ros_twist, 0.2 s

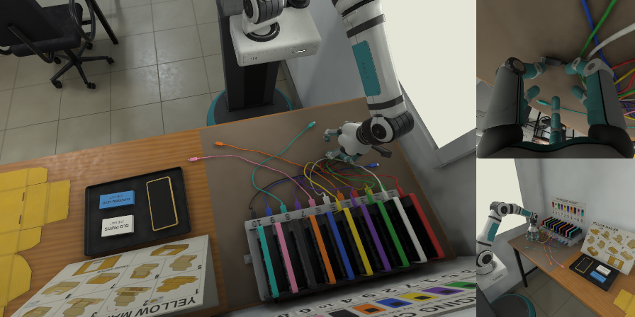R 569 162 846, -27 -7 -96, -6 -99 9, 61, tips 0 -39 147, 37 -12 146, 23 31 146, -22 31 146, -37 -12 146. Base. Camera 866 -228 1599, -39 5 -92, 18 98 -2

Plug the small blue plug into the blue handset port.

twist: {linear: {x: 0.000, y: 0.001, z: 0.008}, angular: {x: 0.00, y: 0.00, z: 0.00}}
gripper: {position: 0.061}
thumb: {thumb_x: 0.000, thumb_y: 0.000, thumb_z: 0.000}
index: {index_x: 0.000, index_y: 0.000, index_z: 0.000}
middle: {middle_x: 0.000, middle_y: 0.000, middle_z: 0.000}
ring: {ring_x: 0.000, ring_y: 0.000, ring_z: 0.000}
little: {little_x: 0.000, little_y: 0.000, little_z: 0.000}
cmd_vel: {linear: {x: 0.000, y: 0.000}, angular: {z: 0.00}}
